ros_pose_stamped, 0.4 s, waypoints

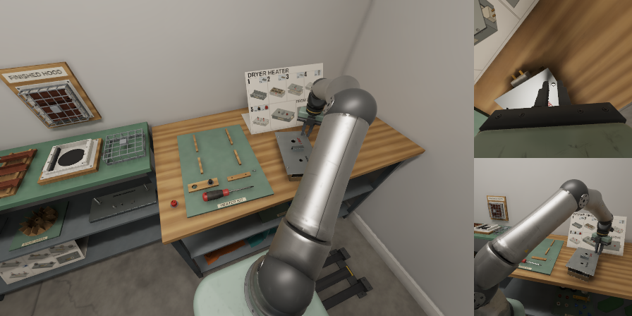R 525 -424 67, 0 0 -100, -69 -73 0, 16. Camera 6 122 641, 63 -24 -74, -35 -94 0
pose: {position: {x: 0.5254, y: -0.4243, z: 0.0671}, orientation: {x: 0.930, y: -0.368, z: -0.002, w: 0.001}}
gripper: {position: 0.0161}

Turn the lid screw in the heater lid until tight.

pose: {position: {x: 0.5248, y: -0.4249, z: 0.0676}, orientation: {x: 0.999, y: 0.043, z: -0.002, w: -0.002}}
